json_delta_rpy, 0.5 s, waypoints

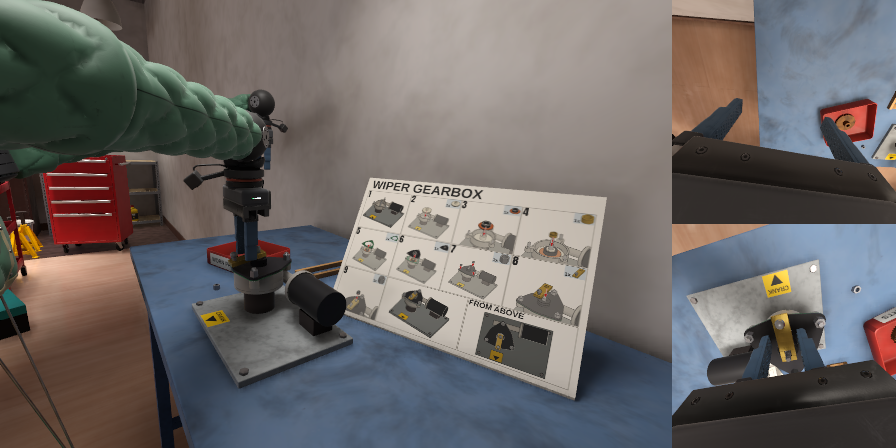R 633 -299 994, 0 0 -100, -16 99 0, 36. L 809 275 1124, 0 0 -100, 0 -100 0, 110. Camera 518 -903 1183, 44 87 -22, 90 -44 3

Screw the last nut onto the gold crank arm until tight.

{"right": {"position": {"x": -4.6, "y": 16.2, "z": 52.6}, "rotation": {"roll": 0.1, "pitch": -0.2, "yaw": 17.5}, "grip": 0.22}, "left": {"position": {"x": -0.7, "y": 0.1, "z": 0.6}, "rotation": {"roll": 0.1, "pitch": 0.0, "yaw": 0.0}}}
